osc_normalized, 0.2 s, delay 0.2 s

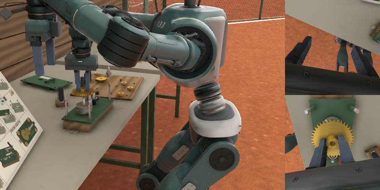R 401 -5 141, 0 0 -100, 100 1 0, 23. L 417 322 317, 0 0 -100, 0 -100 0, 80. Base. Camera 118 1154 559, 5 -93 -35, -100 -6 2

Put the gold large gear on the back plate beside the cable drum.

[-0.005, 0.000, -0.076, 0.000, 0.000, 0.000, 0.75, 0.000, 0.000, 0.000, 0.000, 0.000, 0.000, -0.45, 0.000, 0.000, 0.000]
